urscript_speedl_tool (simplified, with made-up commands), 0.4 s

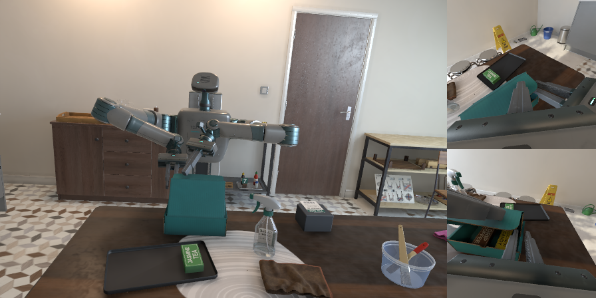R -185 473 1164, 9 49 -87, -100 1 -10, 19. L -128 411 1170, -40 59 -71, -87 0 49, 0. Base. Camera 617, 2 25 97, 100 -7 0

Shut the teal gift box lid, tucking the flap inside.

right: speedl(in_tool([0.014, 0.051, 0.001, 0.42, -0.40, -0.40]), a=5)
right: rq_move(234)
left: speedl(in_tool([0.000, 0.001, 0.000, 0.00, 0.00, 0.00]), a=5)
left: rq_move(254)
set_base([0.000, 0.000, 0.000])
